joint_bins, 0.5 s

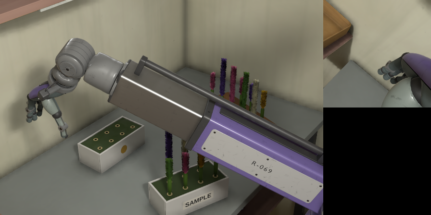R joints -23 115 167 -14 -80 21, 702 246 323, 0 0 -100, 100 0 0, 93, tips 15 -10 122, 21 103 119, 4 105 123, -13 105 119, -28 101 98. Torso joints 550. Camera -139 899 986, 52 -68 -52, -80 -59 -2

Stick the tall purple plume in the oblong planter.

128 130 130 128 126 128 255 128 128 128 128 128 128 128 128 128 128 128 128 128 128 128 166
